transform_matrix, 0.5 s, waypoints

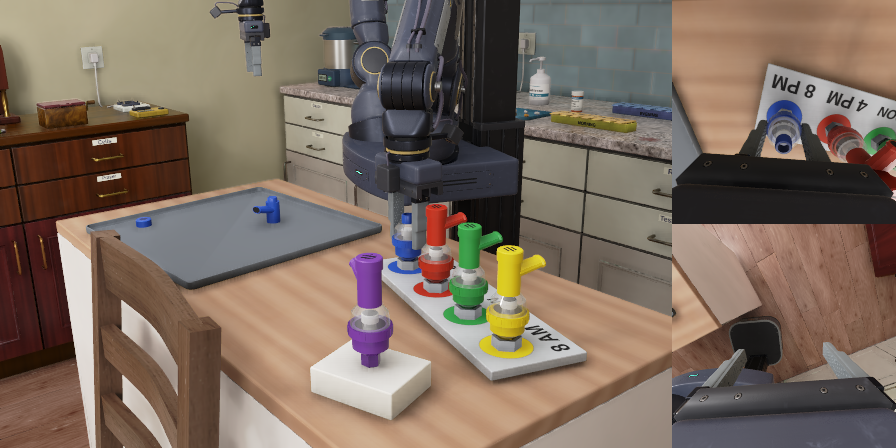R 351 -294 237, 0 0 -100, 0 -100 0, 110. L 263 626 66, 0 0 -100, -25 97 0, 48. Base. Camera 620 1621 421, -23 -93 -30, -97 25 -3
right matrix: 1.000 -0.002 0.000 0.351 -0.002 -1.000 -0.001 -0.294 0.000 0.001 -1.000 0.237; gripper: 0.110
left matrix: -0.968 -0.251 -0.003 0.263 -0.251 0.968 -0.001 0.626 0.004 0.000 -1.000 0.066; gripper: 0.048
base: 0.000 0.000 0.000

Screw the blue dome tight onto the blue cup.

right matrix: 1.000 -0.002 -0.001 0.351 -0.002 -1.000 0.000 -0.294 -0.001 0.000 -1.000 0.236
left matrix: -0.993 0.115 0.000 0.263 0.115 0.993 0.002 0.626 0.000 0.002 -1.000 0.063; gripper: 0.044
